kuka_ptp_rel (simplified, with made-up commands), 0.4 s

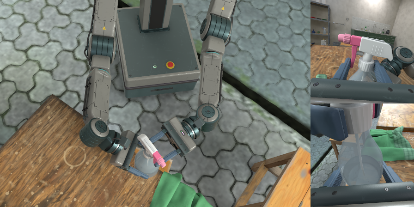R joints 56 13 51 63 -81 -65, 850 -234 805, 44 75 -49, 87 -50 1, 80. L joints 66 -23 30 74 -46 -76, 851 -233 914, 42 -91 0, -90 -42 8, 53. Torso joints 531. Camera 1086 -350 1827, -39 15 -91, 18 98 9

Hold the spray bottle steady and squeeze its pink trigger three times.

R: PTP_REL {A1 0.00, A2 -0.02, A3 0.05, A4 -0.03, A5 -0.01, A6 0.03}
R: GRIP(74.7)
L: PTP_REL {A1 -0.27, A2 -0.01, A3 0.46, A4 -0.22, A5 -0.04, A6 0.25}
L: GRIP(40.5)
